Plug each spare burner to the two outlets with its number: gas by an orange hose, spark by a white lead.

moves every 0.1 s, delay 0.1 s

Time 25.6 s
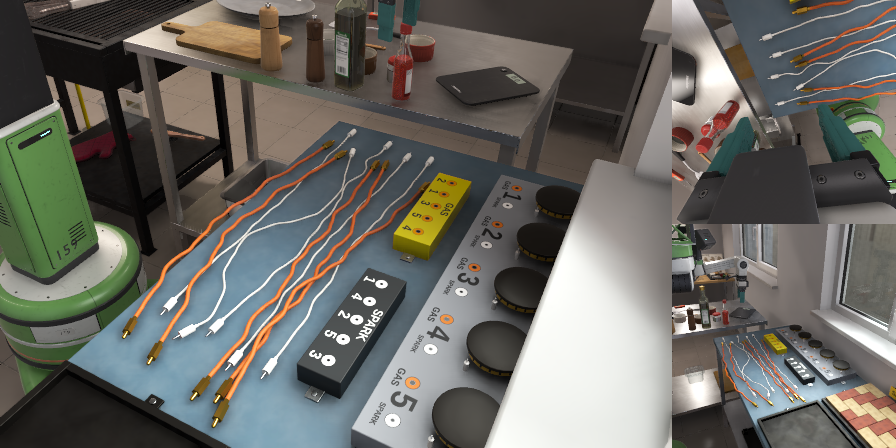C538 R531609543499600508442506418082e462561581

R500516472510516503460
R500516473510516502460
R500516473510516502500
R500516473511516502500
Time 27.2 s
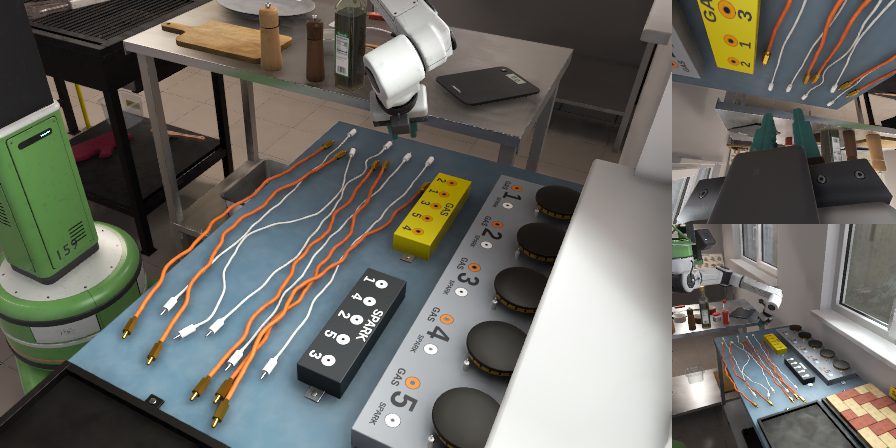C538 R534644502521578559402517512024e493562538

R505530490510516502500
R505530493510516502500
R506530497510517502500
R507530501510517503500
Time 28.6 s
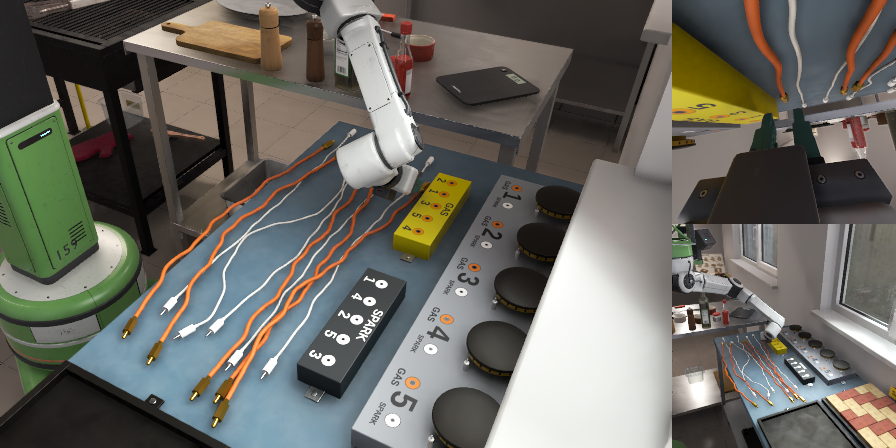C538 R539670500545561565418500557024e494577519

R515509530492500489500
R518514533493500490500
R516516522496501494500
R511515514
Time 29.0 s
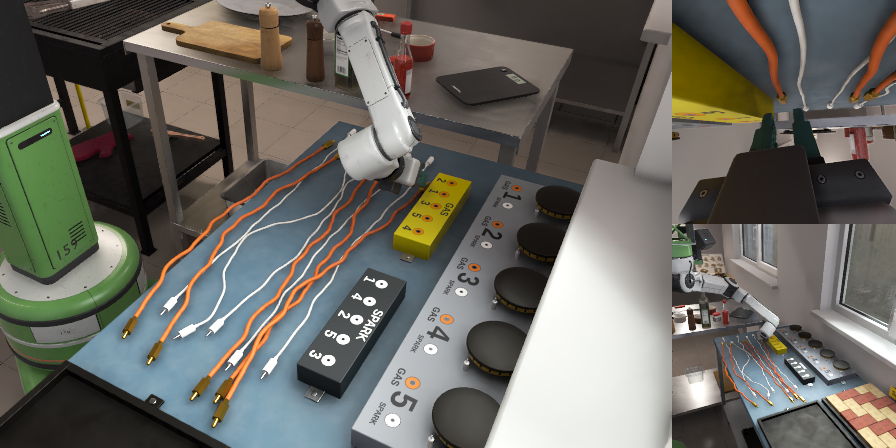C538 R544674509551561560419513557024e492578528

R505512508
R501508503502500504500
R500505501505500507500
R499504500506500509500
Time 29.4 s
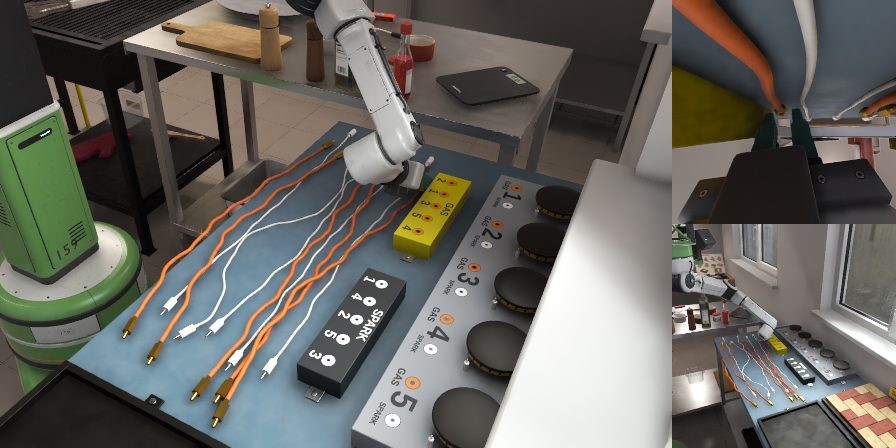C538 R547679514552561560419513557021e491581528

R498505501505500508500
R498503501503500505500
R499501500
hold
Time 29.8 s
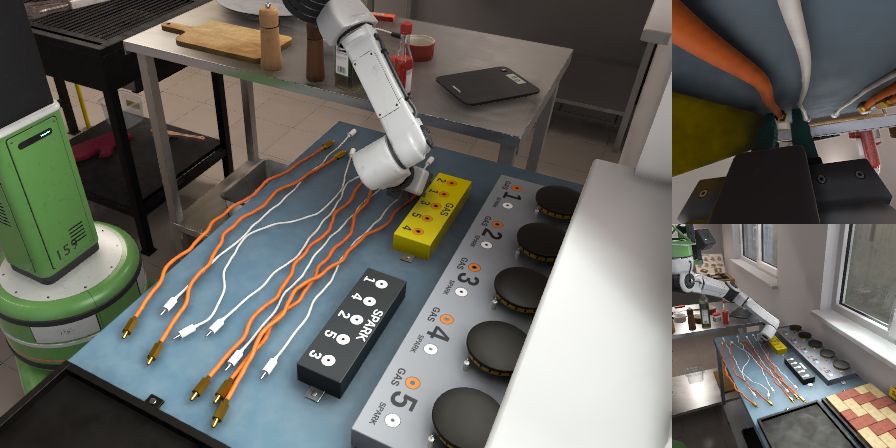C538 R547680514546562564418501558020e491583524

R499501500500500500480
hold
hold
hold
hold
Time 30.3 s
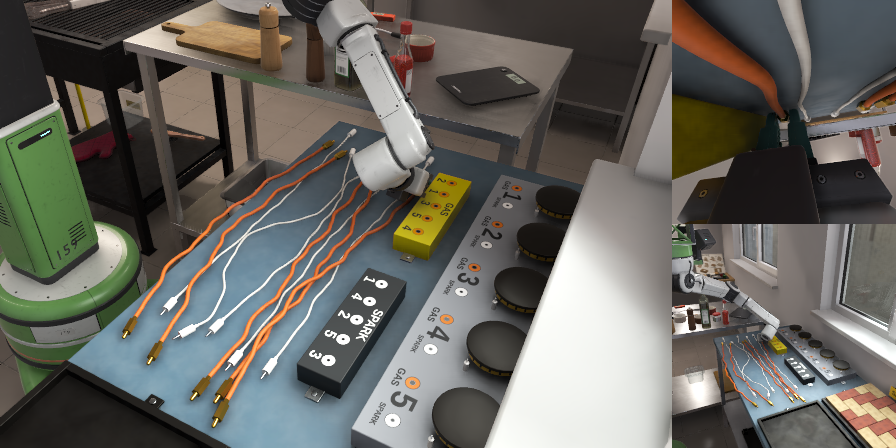C538 R547680514546561564418500558014e491583524

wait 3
R499498501
R499494501499499500500
R500485500496498501500
R500477499492498502500
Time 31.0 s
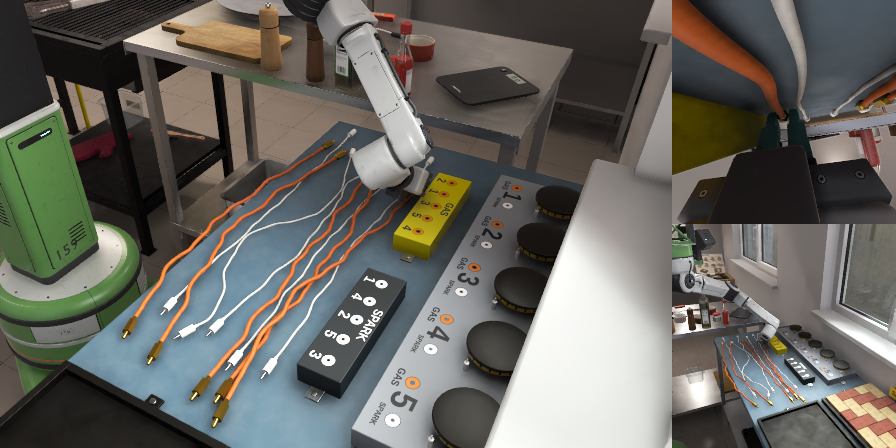C538 R547679514545562564418500557013e491582525

R500472498488496504500
R499472497484495505500e499473532
R499472494482494505500
R499472492482494505500
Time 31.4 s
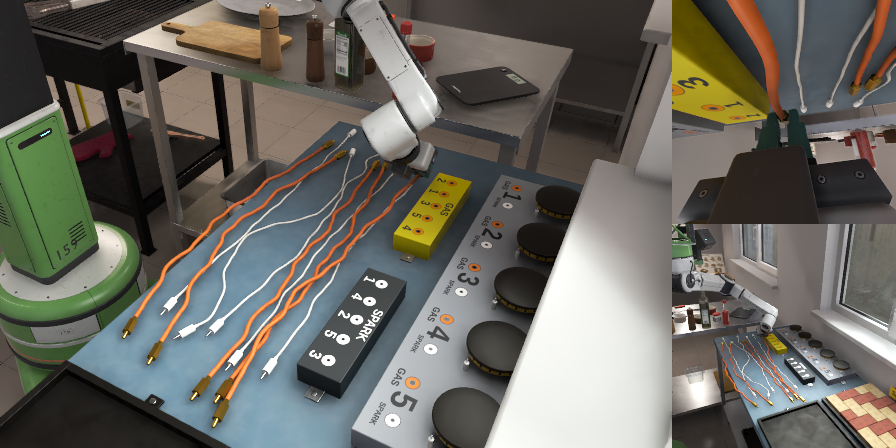C538 R547669513539574555415505553013e492573535

R498474490482494506500
R498476487481494506500
R497477484481494506500
R497479481482494506500
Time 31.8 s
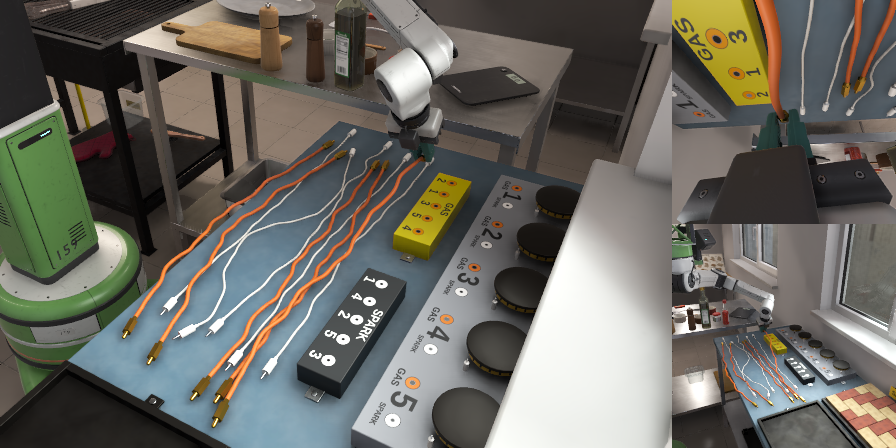C538 R546658509528589537410511543013e488566547

R496484477482494505500
R496488475482494505500
R495491474482494506500
R495494473481494506500e494512505
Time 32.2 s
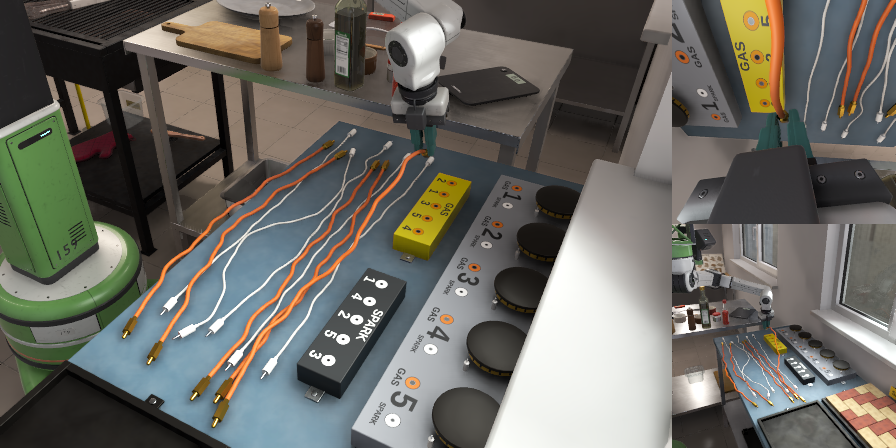C538 R545651500519597515406514531013e485567553

R495497473481494505500
R495499472482494505500
R495501472482494505500
R496503472482494505500
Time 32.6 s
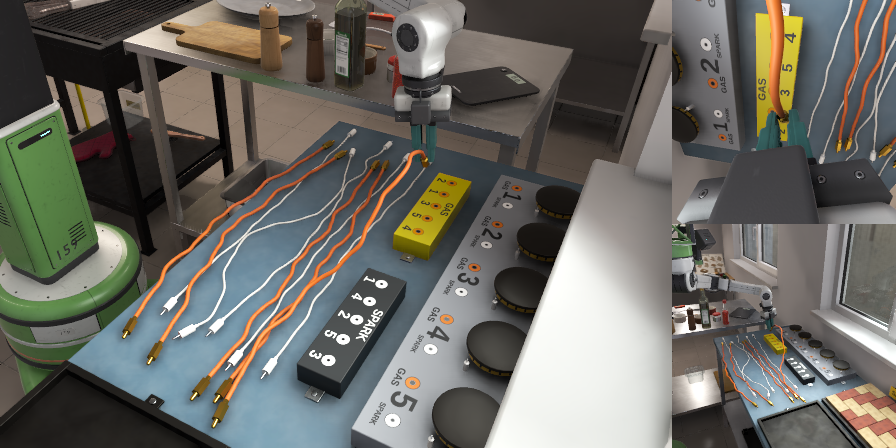C538 R543650488511599490403513519013e482574554

R495505473481494506500
R495507473481494506500
R496511475482494505500
R496514476482494505500e486530494
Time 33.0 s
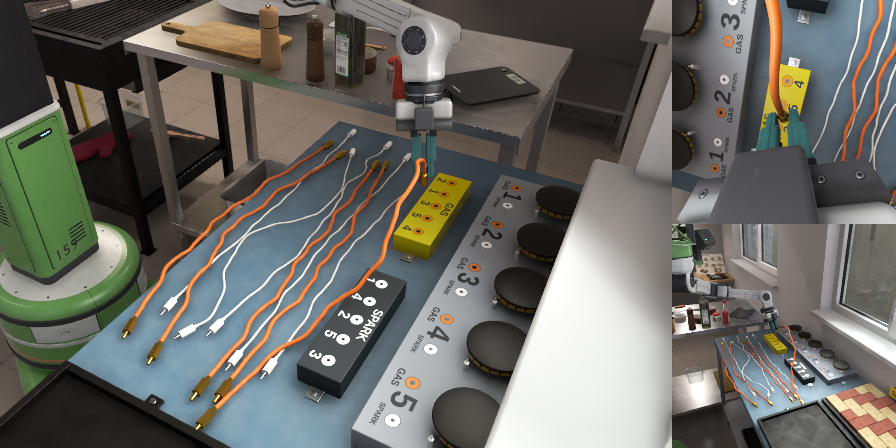C538 R541652477505593465401508508013e478585553

R496519480481495505500e484532492
R498521485482495505500e483533490
R499522491488496503500
R499520495495498501500
